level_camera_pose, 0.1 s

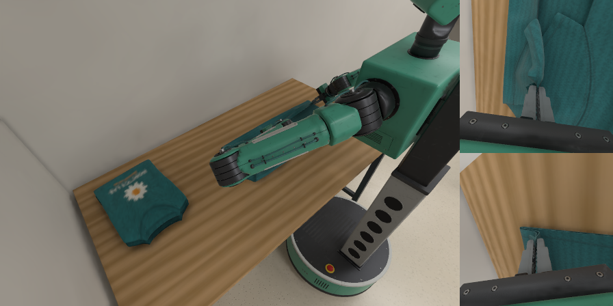R 466 845 1225, -38 80 47, 50 60 -62, 4. L 116 814 850, -38 79 48, 49 61 -62, 3. Base. Camera 884, -4 72 70, 100 5 0
R616711556462580547550560438004 L529703462462579548549561438003 B500500500

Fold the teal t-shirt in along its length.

R618712555460577550548564440004 L533708458459576551547565440000
